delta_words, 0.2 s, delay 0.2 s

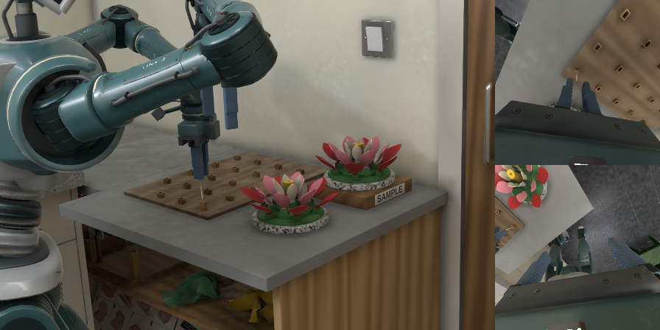R -69 324 1418, 0 100 0, 36 0 -93, 110. L -131 515 1714, 0 100 1, 33 0 94, 18. Base. Camera 1472, -2 28 96, 100 6 0

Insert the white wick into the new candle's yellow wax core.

R right 0 L left 1 down 5 near 1 tipaway 0 B500500500
